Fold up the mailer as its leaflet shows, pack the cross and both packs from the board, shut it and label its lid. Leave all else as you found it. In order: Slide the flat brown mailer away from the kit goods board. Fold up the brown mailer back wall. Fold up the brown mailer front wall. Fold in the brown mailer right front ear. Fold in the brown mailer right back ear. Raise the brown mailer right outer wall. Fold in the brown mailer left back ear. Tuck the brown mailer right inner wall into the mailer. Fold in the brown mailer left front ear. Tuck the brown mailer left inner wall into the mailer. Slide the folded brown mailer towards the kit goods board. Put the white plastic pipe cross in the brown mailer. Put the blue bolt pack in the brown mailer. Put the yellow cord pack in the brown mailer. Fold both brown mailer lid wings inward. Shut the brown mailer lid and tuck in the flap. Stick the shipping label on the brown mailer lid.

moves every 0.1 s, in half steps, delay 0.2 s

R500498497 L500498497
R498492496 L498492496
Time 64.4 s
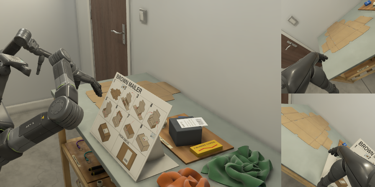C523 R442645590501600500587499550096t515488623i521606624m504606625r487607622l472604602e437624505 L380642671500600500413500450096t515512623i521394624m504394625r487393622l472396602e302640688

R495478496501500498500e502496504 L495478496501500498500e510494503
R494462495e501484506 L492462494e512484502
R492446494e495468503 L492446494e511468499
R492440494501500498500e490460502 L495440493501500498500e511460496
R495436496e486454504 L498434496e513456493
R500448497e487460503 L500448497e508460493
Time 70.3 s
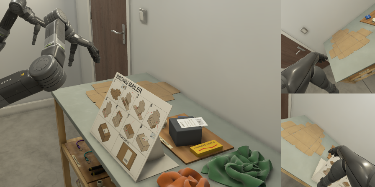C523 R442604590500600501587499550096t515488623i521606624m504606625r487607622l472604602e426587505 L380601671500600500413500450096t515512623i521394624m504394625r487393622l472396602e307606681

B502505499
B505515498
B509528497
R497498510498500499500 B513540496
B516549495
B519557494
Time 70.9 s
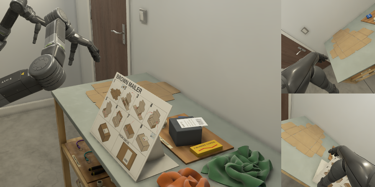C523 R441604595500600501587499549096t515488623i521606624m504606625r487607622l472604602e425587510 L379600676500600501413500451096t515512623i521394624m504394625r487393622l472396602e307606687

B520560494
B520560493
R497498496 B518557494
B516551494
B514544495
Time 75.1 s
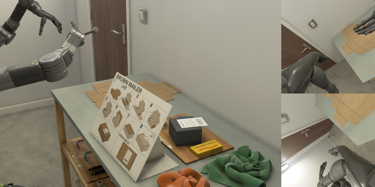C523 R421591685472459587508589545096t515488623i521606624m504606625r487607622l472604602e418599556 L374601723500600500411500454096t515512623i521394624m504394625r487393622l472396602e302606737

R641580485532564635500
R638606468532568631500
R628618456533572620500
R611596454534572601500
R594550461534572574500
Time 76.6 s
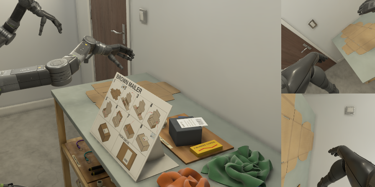C523 R486627657578557475539487591096t515488623i521606624m504606625r487607622l472604602e418609571 L374601723500600500411500454096t515512623i521394624m504394625r487393622l472396602e302607737

R479492458529540544500e496470491
R480488465525536540500e493470492
R480488469523532534500e496478494
R480486474518528530500e496478495
R480488478516524526500e496482495
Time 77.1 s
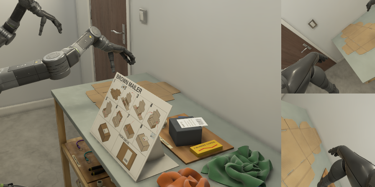C523 R481628645534591475576489565096t515488623i521606624m504606625r487607622l472604602e417600568 L374601723500600500411500454096t515512623i521394624m504394625r487393622l472396602e302607737

R481486484512520520500e495480497
R487490486510514516500
R489492490508510511500
hold
R497498496501502503500
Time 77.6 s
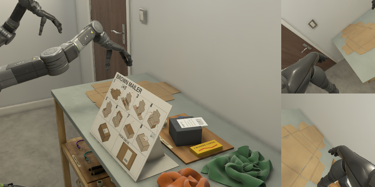C523 R476626641512598483588498548096t515488623i521606624m504606625r487607622l472604602e416596567 L374601723500600500411500454096t515512623i521394624m504394625r487393622l472396602e301606737

hold
R496496498500500500500
hold
hold
Lt500501499i500498499
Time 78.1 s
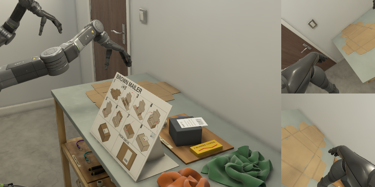C523 R475626640508598484589500546096t515488623i521606624m504606625r487607622l472604602e416596567 L374601723500600500411500454096t515512623i521394624m504394625r487393622l472396602e301606737

Lt500508497i500491496m500495498r500498499
Lt499515492i500484491m500490494r500492495l499495497
R499498497 Lt501520487i500478485m500481487r500485490l499489492
Lt502518486m500481486r500482488l498482484
Lt499511490i500489489r500488491l499486487
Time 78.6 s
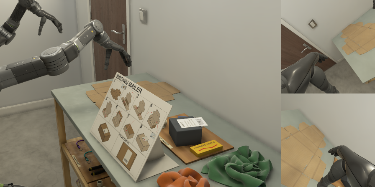C523 R475626640508598484589500546096t515488623i521606624m504606625r487607622l472604602e416596567 L374601723500600500411500454096t515519620i521389622m504390623r487391620l472395602e301606737

Lt499506494m500493494r500492494
R499498497 Lr500494495l499496495
Lt500500499l499497496
Rt500499499i500502499
Rt500492497i500509496m500505498r500502499
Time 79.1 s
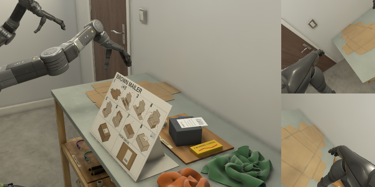C523 R475626640508598484589500546096t515488623i521606624m504606625r487607622l472604602e416596567 L374601723500600500411500454096t515536607i521370607m504370609r487372607l470377586e301606737

Rt499485492i500518489m500511493r500509495l499505497
Rt500480487i500521486m500520486r500516490l499511492
Rt500483487i500516488m500515488r500518488l498518484
Rt500490490i500510491m500510492r500512491l499514487
Rt500495494m500507494r500507494
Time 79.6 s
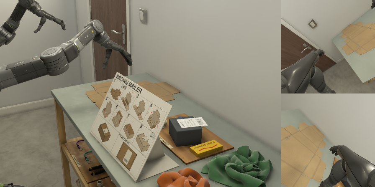C523 R475626640508598484589500546096t515474616i521620616m504617619r487615617l471609599e416596567 L374601723500600500411500454096t515536606i521370607m504370608r487369605l470377585e301606737

Rr500506495l499504495
Rr500504496l499503496
R513522489 L519514494502500501500e507500499
R532560474498500499500e508528488 L552542491504500502500e519502498
R551594463496500498500 L582566486507500504500
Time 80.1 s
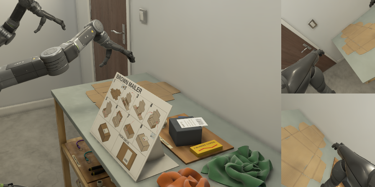C523 R475626640508598484589500546096t515464606i521630607m504630608r487630606l470623586e416596567 L374601723500600500411500454096t515536606i521370607m504370608r487369605l470377585e301606737

R558604458495500497500 L594574483507500504500
R555608459 L592576482507500504500
R549606462496500498500 L589574485508500502500
R544606467497500496500 L586574486508500502500
R543604468496500495500e503548504 L586574486508500502500
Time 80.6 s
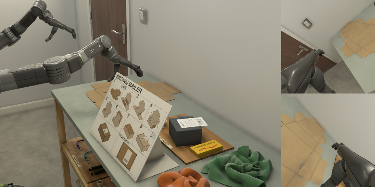C523 R484643634509598482589501546096t515464606i521630607m504630608r487631604l470624585e419606563 L389613722497600504411499454096t515536606i521370607m504370608r487369605l470377585e311609735

R537610472e503550508 L588574487508500502500
R527612478e501552512 L591574486508500502500
R514590487 L591574486508500502500
R505546494 L589574485508502502500
L586574486510502503500
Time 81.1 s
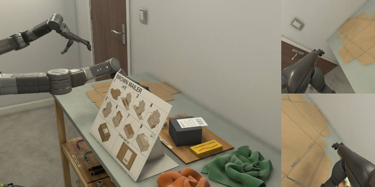C523 R496672626510597479589501546096t515464606i521630607m504630608r487631604l470624585e420618563 L412633719494599510411500454096t515536606i521370607m504370608r487369605l470377585e325615729

L588574487508500502500
R496496500498500499500 L583576487508500502500e568518443
L578580488506500501500
L570582491506500501500
L570582491506500501500
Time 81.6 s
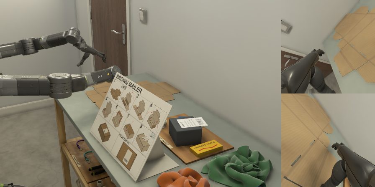C523 R497678626511597479589500546096t515464606i521630607m504630608r487631604l469624585e420621564 L434651716491598516411499454096t515536606i521370607m504370608r487369605l470377585e342620718

L561586491506500501500
L545594492
L524578497503500499500
hold
L499506502
